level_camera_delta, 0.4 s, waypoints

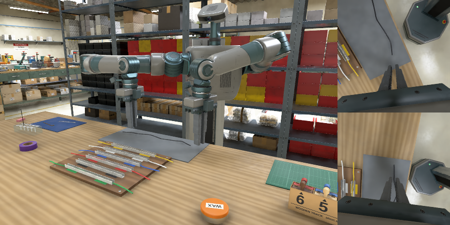R -165 308 996, 0 100 0, 53 0 85, 13. L 109 316 813, -1 100 2, 75 0 66, 13. Camera 350, 0 25 97, 100 1 0

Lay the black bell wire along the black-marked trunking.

R431512530500480500500 L484505519498500498500
